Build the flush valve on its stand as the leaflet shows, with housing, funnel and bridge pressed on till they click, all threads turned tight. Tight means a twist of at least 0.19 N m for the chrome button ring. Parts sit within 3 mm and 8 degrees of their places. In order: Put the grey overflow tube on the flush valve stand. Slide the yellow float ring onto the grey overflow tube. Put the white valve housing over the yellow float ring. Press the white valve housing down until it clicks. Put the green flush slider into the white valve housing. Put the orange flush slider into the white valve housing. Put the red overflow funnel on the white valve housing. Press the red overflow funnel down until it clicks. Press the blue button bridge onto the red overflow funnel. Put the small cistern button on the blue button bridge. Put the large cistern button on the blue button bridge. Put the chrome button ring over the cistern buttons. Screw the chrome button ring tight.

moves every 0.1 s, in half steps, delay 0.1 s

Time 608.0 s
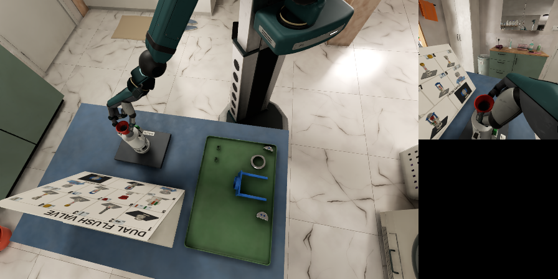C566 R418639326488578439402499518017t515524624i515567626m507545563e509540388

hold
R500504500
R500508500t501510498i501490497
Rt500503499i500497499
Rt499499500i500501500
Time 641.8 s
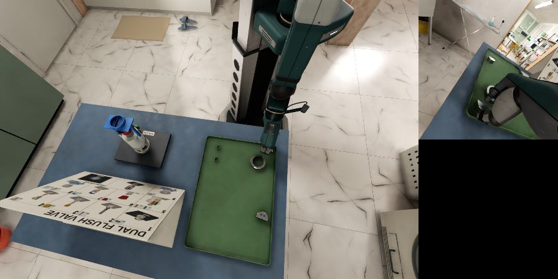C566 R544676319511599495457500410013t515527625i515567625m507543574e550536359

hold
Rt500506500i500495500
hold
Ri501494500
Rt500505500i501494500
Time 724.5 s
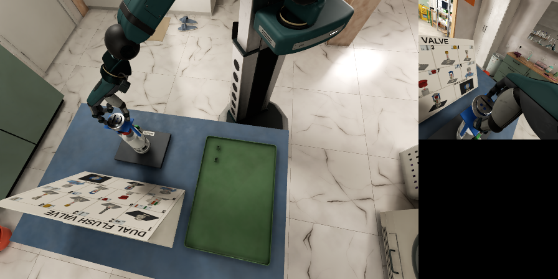C566 R418625326500591459400499498034t514512624i515578626m507543569e513535389

R503506509443544505500
R503506507457530507500
R501502503492506502500
R497498498528482495500t502503500i500497500
R494494491551462496500t500501500i500499500
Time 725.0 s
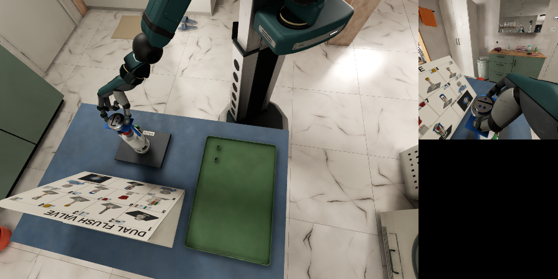C566 R418625326491581442401499515034t516512624i515578626m507543569e514533390

R495494489560448497500t499499500i500501500
R496494488564436505500t498497500i500504500
R499496487563424514500t498495500i500506500
R503498488560416522500t499495500i500507500m500500503
R506498487556414531500t500499500m500500504
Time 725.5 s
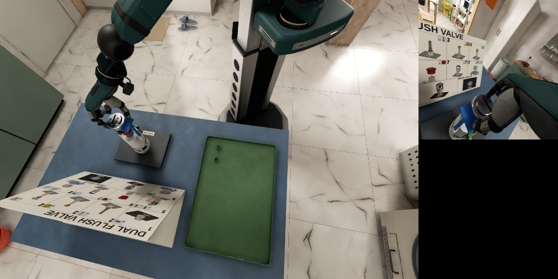C566 R418625326501600496412499453042t514507624i515584626m507543569e511539386

R510500490550416541500i500502500m500500504
R512502493543420546500t500506500i500496500m499500503
R514502497537430552500t500505500i500496500
R514504497529442554500t500505500
R512504501521454551500t500504500i500496500m500500501
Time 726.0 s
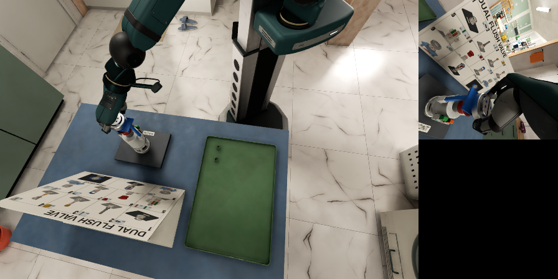C566 R419625325451585519463499407037t515511624i515582626m506543574e516535386

R509506501517468543500i500496500
R504504501509482526500t500498500i500495500
Rt500499500i500499500
Rt501504500i501496500m500500498
Rm500500497
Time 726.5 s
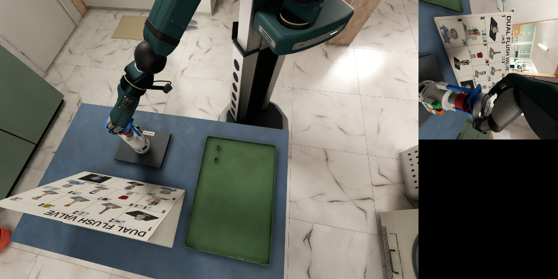C566 R419625325432572516478501402035t515511624i515579626m506543574e518533386

R500500500498502496500t500505500i500496500m500500497
R496498499494512481500i500495499m500500497
R493496500488526465500m500500497
R490496500481540453500
R487496501476552447500t501505500
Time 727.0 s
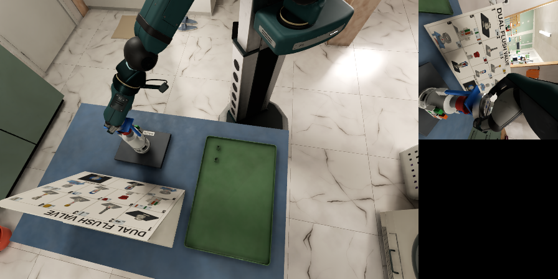C566 R419625325454587519461499408033t514512625i515578625m506543569e516535386

R488496504468564447500
R489496505459576450500
R490498508452584457500
R493500510447586464500
R497500512440584474500
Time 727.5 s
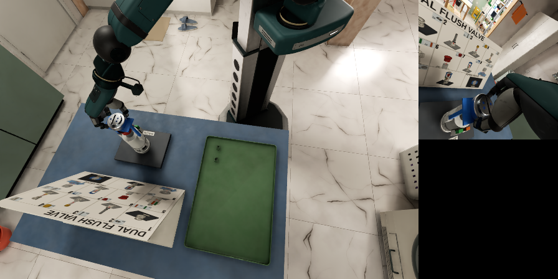C566 R418625325502600494410499456033t514512625i515578625m506543569e511539386

R498502513436580483500
R501504513436570490500
R504506512438558499500t503505500m500501499
R505506511444544503500
R503504507458530505500
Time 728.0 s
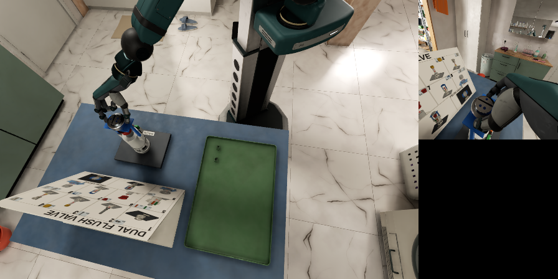C566 R418625326490580441401499516034t514512625i515578625m506544568e514533390

R499502502492506502500
R496498495527482496500t502504500i500497500
R494496491549462495500t500501500i500499500
R495494489560448497500t499499500i500501500
R496494488564436505500t498497500i500504500
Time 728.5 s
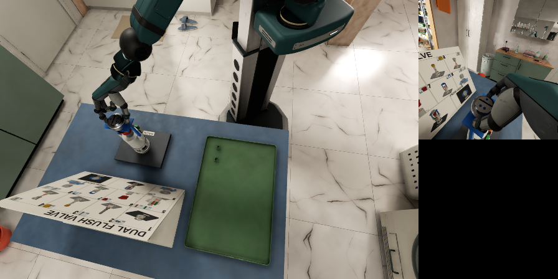C566 R418625326501592461400499496036t516511625i515578625m506544568e513535389

R499496487563426514500t498495500i500506500
R503498488559418523500i500507500m500499503
R506498487556414531500t500499499m500499504
R510500490551414539500m500500505
R512502493545420548500t501504499i501494500m500500504
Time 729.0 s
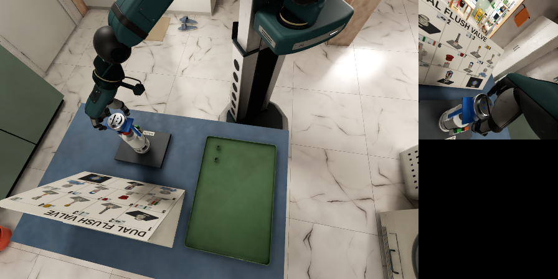C566 R418625325485598513432499427042t515507624i515586625m506543572e512539385

R512502496536430551500t500506500i500494500
R514504497529442554500t500506500
R512506501521454551500i500495500
R509504501513470541500t500499500i500495500
R500500500503494507500t500500501i500499500
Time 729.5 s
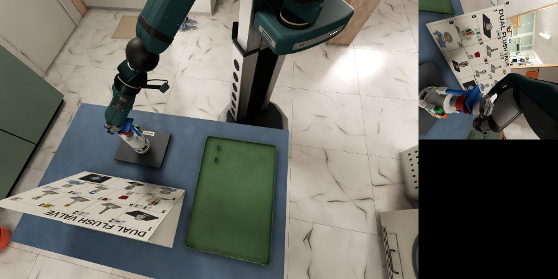C566 R419625325436575516475500403034t515512624i515579625m506543574e517533386

R496498499492520473500t500504500i501497500m500500498
R490496500481538453500m500500497
R487496501476552447500i500496500m500500497
R488496504467564446500m500500497
R489496505459576450500i500496500m500500497
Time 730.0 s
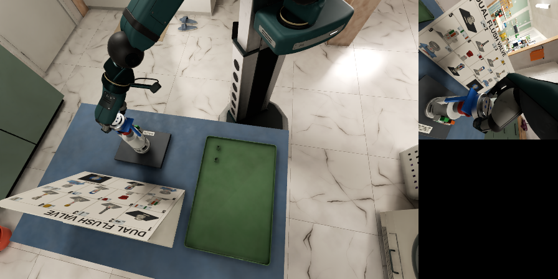C566 R418625325477596517440499420034t515512624i515579625m506543571e513538385

R490498508452582457500t501504500
R492500512447586464500
R497502512441584472500
R501502513438580482500
R503504514435570492500
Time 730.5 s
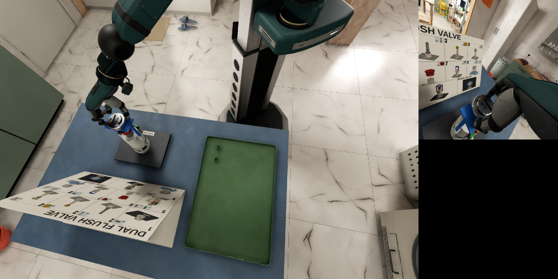C566 R418625326504595470401499486034t514512624i515578626m506543569e512536388

R504506512438558499500
R505506511444544503500
R503506507457530507500
R499502502492506502500
R495498497528482495500t502503500i500497500
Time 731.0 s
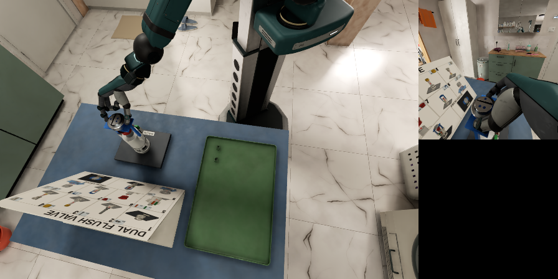C566 R418625326487576437402499519034t515512624i515578626m506543569e514533391

R494494491549464495500t500501500i500499500
R495494489560448497500t499499500i500502500
R496494488564436505500t498497500i500504500
R499494487563424514500t498495500i500506500
R503498488559418523500t499495500i500506500m500500503
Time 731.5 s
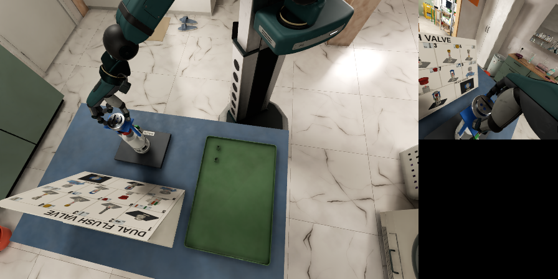C566 R418625326504599485405499468039t514508625i515582626m506543569e511538387

R508500488556414531500t500499500m500500504
R510500490551414539500t501501500m500500504
R512502493545420548500t501505500i500496500m500500503
R512502496537430552500i500496500
R514504497529442554500t500504500i500496500
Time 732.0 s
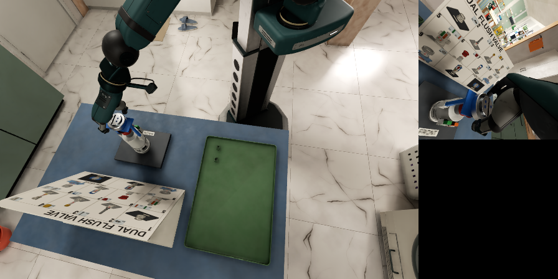C566 R419625325462591519454499411038t515509625i515582626m506543574e514536385

R512504501521454551500t500504500i500496500
R508504503513470541500i500495500
R500502500503494507500t500503500i500495500
R494498498492520473500t500500499i500498500
R490496500481538453500t500503500i500496500m500500498
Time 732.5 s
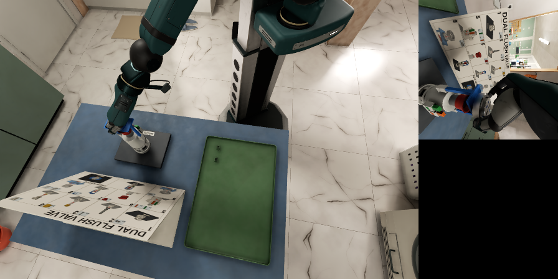C566 R419625325444581518469500405035t515512624i515579626m506543574e516534386

R489496502476552447500m500500497
R488496504467564446500t501505500i501495499m500500497
R489496505459576450500m500500497
R490498508452584457500t503505500
R493498510447586464500i500496500m500500498
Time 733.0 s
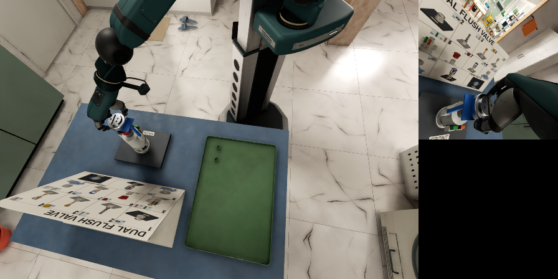C566 R418625325496600503418499442034t513512624i516578625m506543570e511539386

R495500514441584472500i499497500
R499502516438580482500
R502504516435570492500
R503504514438558499500
R504506512444544503500
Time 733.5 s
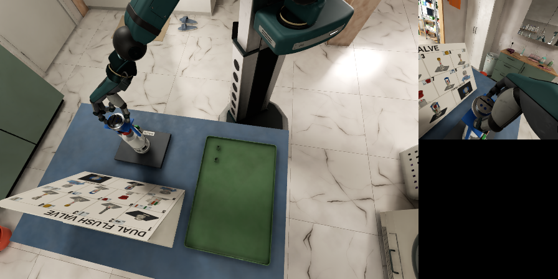C566 R418625326495586449400499508034t513512624i515579626m506543569e514534390

R503506509452532506500
R501504506473518504500
R499502504492506502500
hold
R499500502500500500500
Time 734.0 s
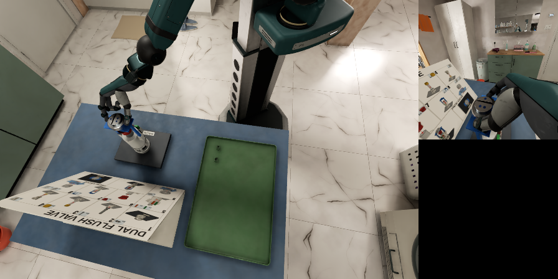C566 R419626326484572433403500523034t515512625i515579626m506543569e514533391

R499498502503498499500t502503500i500497500
R497498498519490496500t501501500i500499500
R493496495536478493500t500499500i500501500
R494496491549464495500t499497500i500504500
R495494489559450499500t499496500i500506500
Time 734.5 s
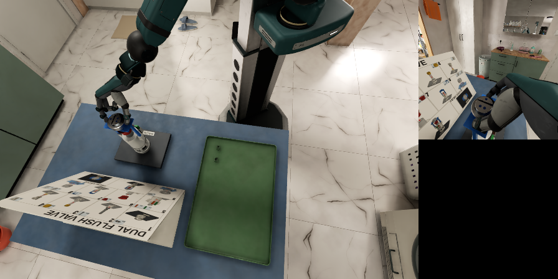C566 R418626326496586450400499507037t516510625i515580626m506543569e514534390

R497494491563438504500t499496500i500506500m500500503
R498494489558432511500t499498500m500500504
R502498489552430516500t500500499m500500504
R504500491547432520500t500501500m500500503
R506498492536442522500
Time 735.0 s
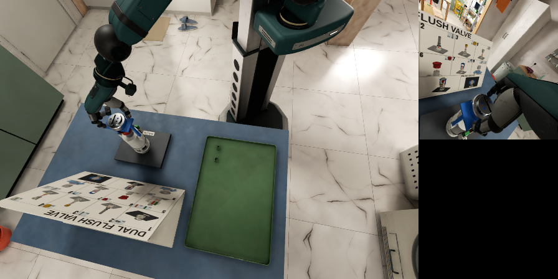C566 R418625326499600501415500447042t515507624i515586626m506543573e511539386

R505498493525456520500
R503500495514476512500
R501500498
hold
R500500500500500500500
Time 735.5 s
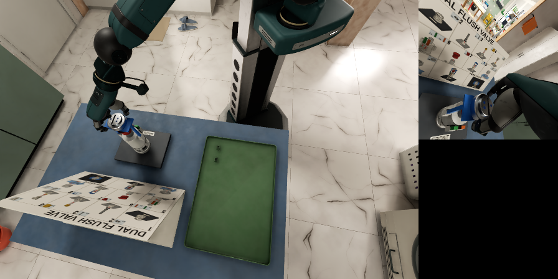C566 R418625325489599511428500431042t515508625i515586626m506543574e512539385

hold
Rt500504500i500495500
Rt500501500i500499500
Rt501505500i501495500m500500499
Rt500503500i500495500m500501500
Rt500503500
Rt500499500i500499500m500500501
Rt500505499i500495499m500500499
Rt500511499i501490499m500500497
R500500500498502499500t501515499i502487498
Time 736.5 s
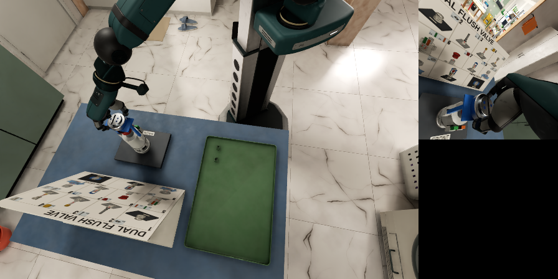C566 R418625325489599511428500431034t515511624i515578625m506544573e511539385

R500498500495508497500m500500497
R499498502493514493500t501517498i501485498m500500497
R499498502490520490500m500500497
R498498503485526490500t502516498m500500497
R497498505483528489500t504516498m500500497
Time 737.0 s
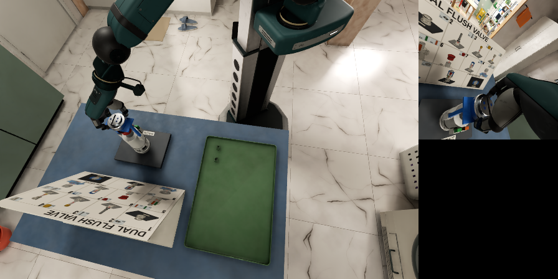C566 R418625325497600504419500442033t512513624i516577625m506544568e511539386

R497500505483528489500
R497500505486524493500t508516498m500500497
R498500506487520494500
hold
Rt510516499m500501498
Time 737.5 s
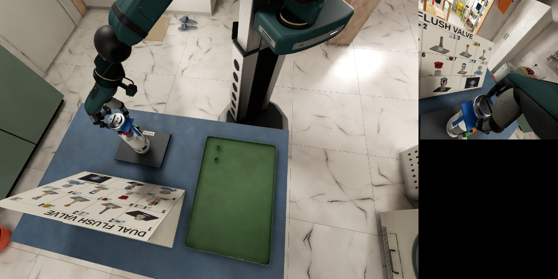C566 R418625325503600492409500458033t510513624i516577626m506544564e511539386

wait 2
Rt505508500i500493499
Rt499500500i500499500m500499501
Rt499498500i500502500
Rt499496500i500504500
R498500503t500496500i500504500
hold
Rt502500500i500503500m500500504
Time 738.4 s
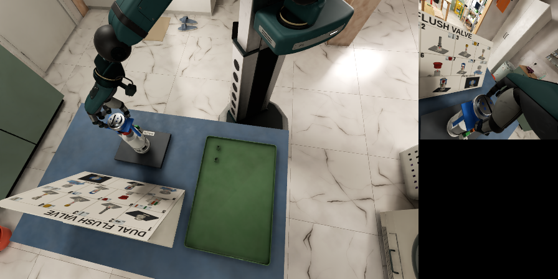C566 R418625325503600492409500458039t510508624i516581626m506544564e511539386

Rt504501500m500500506
R500490500t504512500i499488500m500500510
R500472500502496501500t503512500i499488500
R501466498507490505500t502506500i500488500
R502478497513480506500t501500500i500498499m500500501
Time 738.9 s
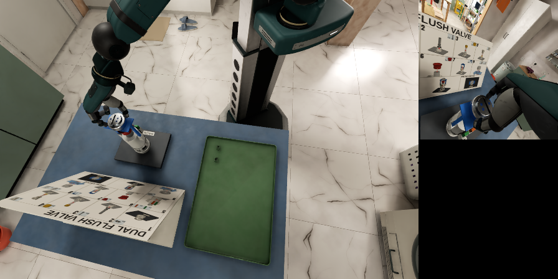C566 R418622325502600494410499457027t514516624i515574626m506544574e512538387

R502492497513482506500t501507499i501492498m500500498
Rt500503500i500494500m500500501
Rt500511500i500491500m500500501
R502500501500500500500t500511501i500498501m500500501
Rt500511500i500496500
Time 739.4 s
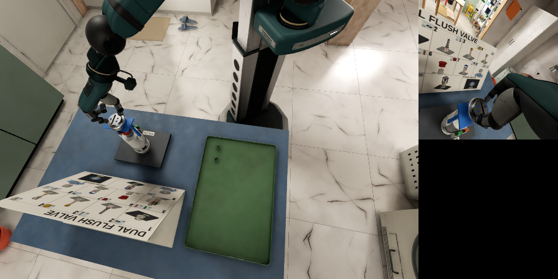C566 R418620325500600500415500448015t515523624i515564625m506543574e512537387

Rt500504499i500494499m500500499
Rt500503500i500497500m500500501
Rt500505499i500496499m500500499
R500506500t500501500i500502500m500500501
R500516500
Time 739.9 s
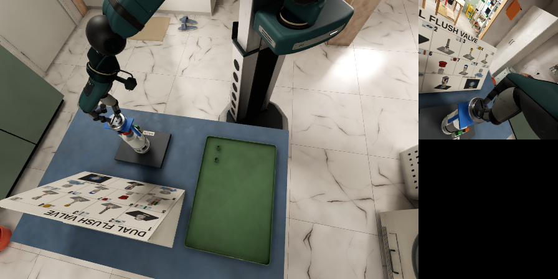C566 R418620325500600500415500448003t515533624i516559625m506543574e512538387

R500524500
R500534500
R500538500i499502501m500500499
R500540500
Rt499497502
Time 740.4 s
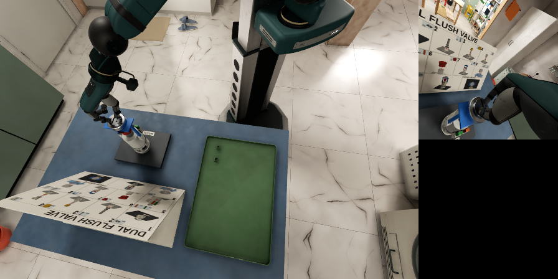C566 R418620325498600499414498448003t515534623i516560625m506544574e512538386

hold
Rt499496502i499503501
R497530501t500495502
R497512501
R502494504499502497500t500481501i499516501
R512476511494510498500t500465499i499532499
R527458524485520497500t500461497i499534498
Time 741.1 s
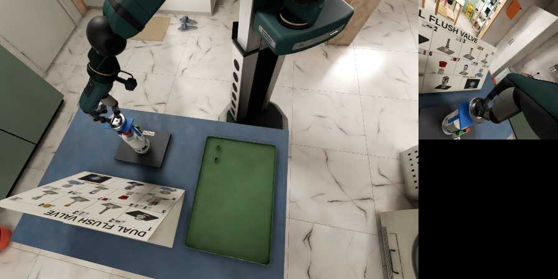C566 R419620325501600499414500450017t515524625i515569626m506544574e514536388

R546450536475532495500t500479499i501520499
R557452544468542493500t500494500i501506500
R562454547464544492500t500503501
R562454547464542492500
R561454546465540491500
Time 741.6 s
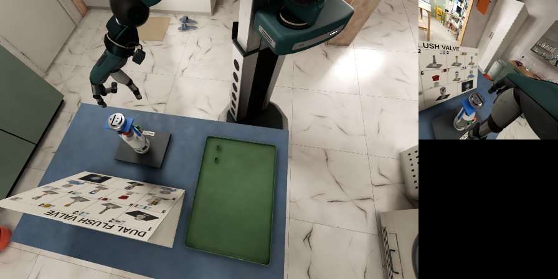C566 R433607335500596471402495482056t515498625i515595625m506544574e531518399

R552462540468536490500
R542472531474528492500
R526482518485516494500
R510492507494506498500
hold
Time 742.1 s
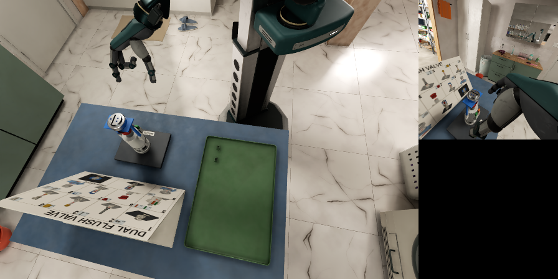C566 R444598342496587450400500508055t515499625i515595625m506544574e543512407

hold
hold
hold
hold
hold
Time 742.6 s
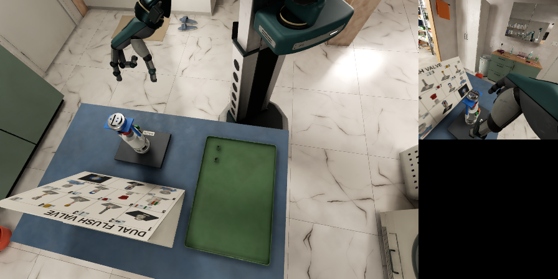C566 R443598342496587450400500508055t515499625i515595625m506544574e543512407

hold
hold
hold
hold
hold
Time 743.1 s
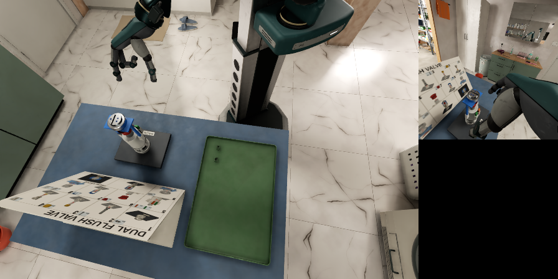C566 R443598342496587450400500508055t515499625i515595625m506544574e543512407

done
